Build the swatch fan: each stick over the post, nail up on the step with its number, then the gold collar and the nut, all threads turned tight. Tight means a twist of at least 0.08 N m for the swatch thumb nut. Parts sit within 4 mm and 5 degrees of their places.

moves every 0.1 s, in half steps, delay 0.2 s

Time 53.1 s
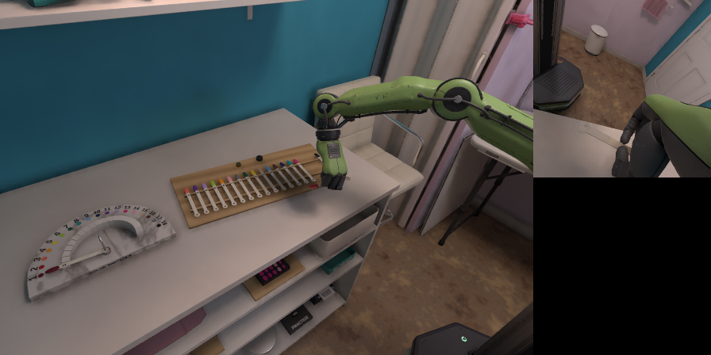C540 R552644415495599513526514404000t517535606i519555608m507543570r490541563e610574411

hold
R500500500500500500500
hold
B504500500
B510500500
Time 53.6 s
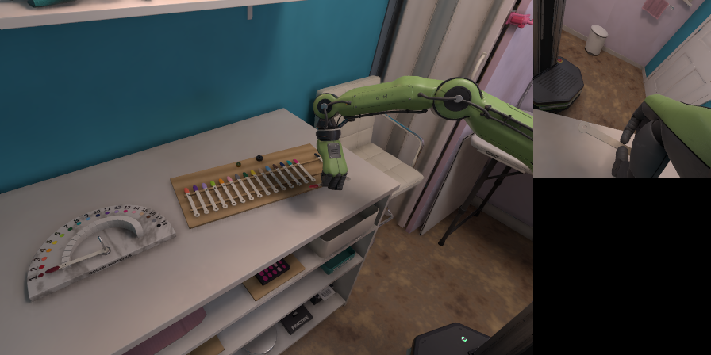C540 R552644415494599513526514404000t517535606i519555608m507543570r490541563e610574411

B517500500
B524500501
B531500502
B538500503
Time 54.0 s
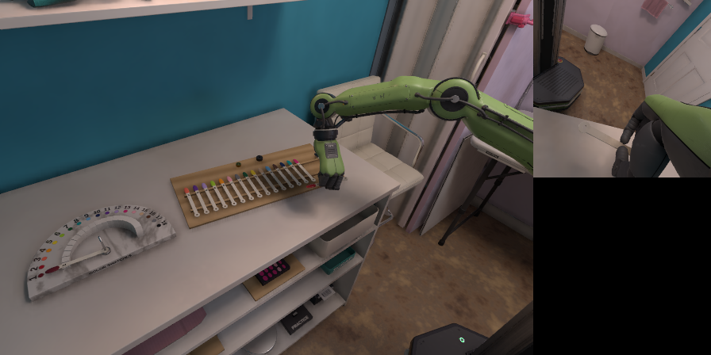C540 R548644414494599513525514404000t517535606i519555608m507543570r490541563e604574410

B543500502
B549500502
B554500502
B559500501
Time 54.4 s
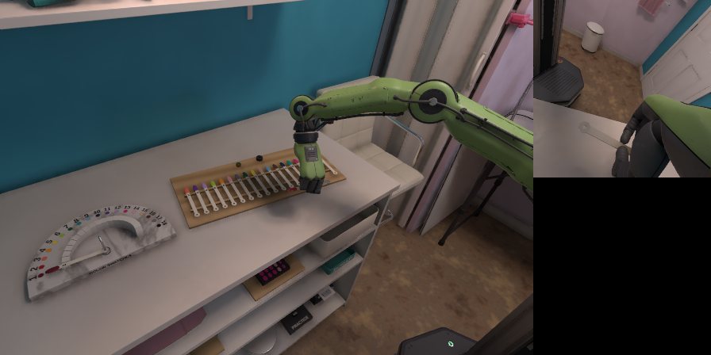C540 R532644408494599513525514404000t517535606i519555608m507543570r490541563e587574404

B564500501
B567500501
B569500501
B571500500
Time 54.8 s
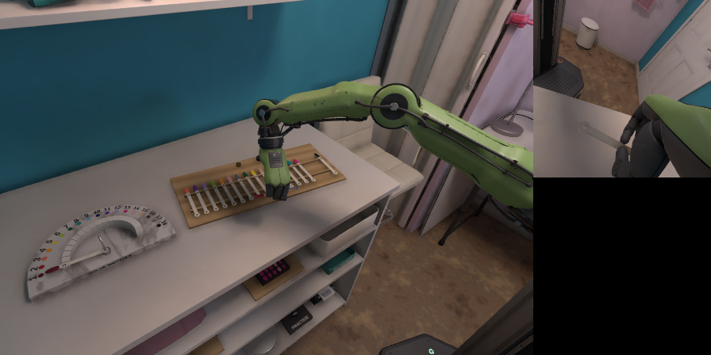C540 R507644400494599513526514404000t517535606i519555608m507543570r490541563e561574395

B573500500
B574500501
B574500501
B574500501
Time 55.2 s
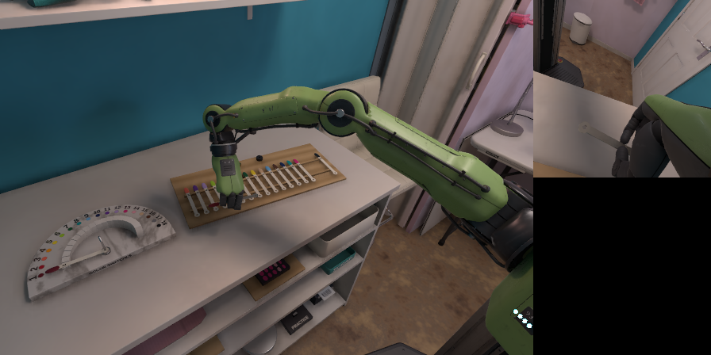C540 R478644390494599513526514404000t517535606i519555608m507543570r490541563e532574386

B573500500
B570500500
B567500500
B564500501
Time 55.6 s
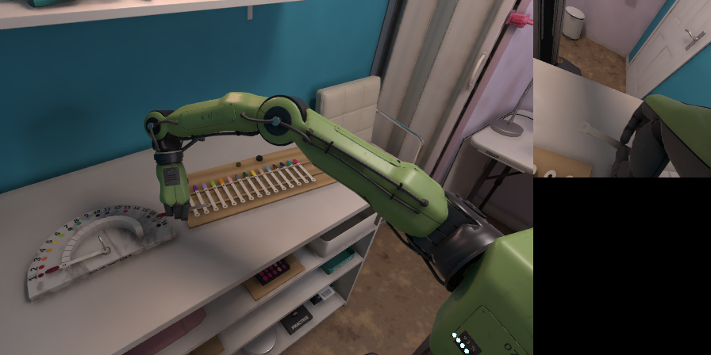C540 R448644380494599513526514404000t517535606i519555608m507543570r490541563e502574376

B560500501
B555500501
B550500500
B545500500
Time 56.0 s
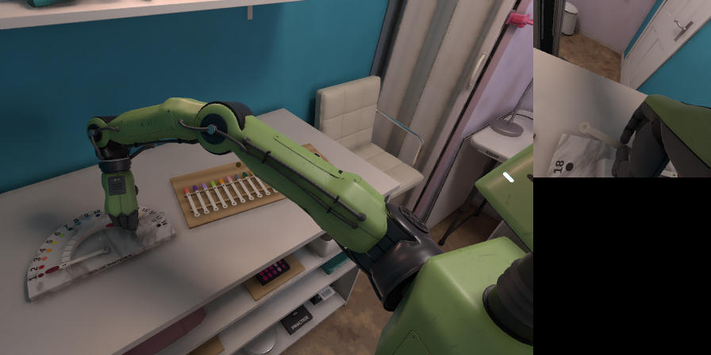C540 R422644371494599513526514405000t517535606i519555608m507543570r490541563e478574367

B539500500
B533500500
B526500500
B519500500
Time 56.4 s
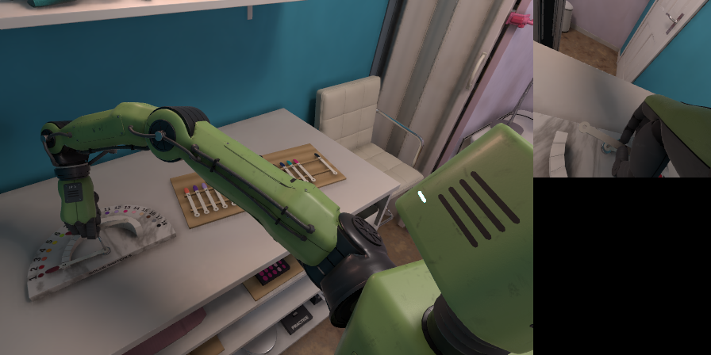C540 R404644365494599513526514405000t517535606i519555608m507543570r490541563e461574362

B511500500
B504500500
hold
hold
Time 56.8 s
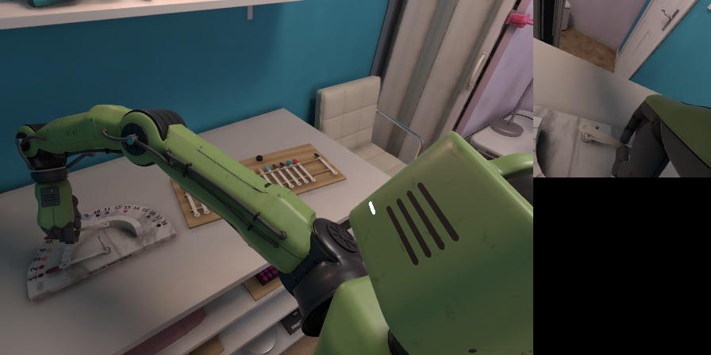C540 R397644363494599513527514405000t517535606i519555608m507543570r490541563e456574360

hold
hold
hold
hold
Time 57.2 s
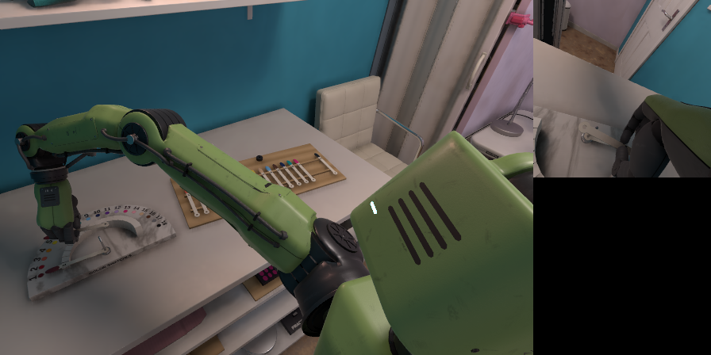C540 R398644363494599513526514405000t517535606i519555608m507543570r490541563e456574360

R492506475504486503500
R486514453506474504500
R490516460505480502500
R496512482
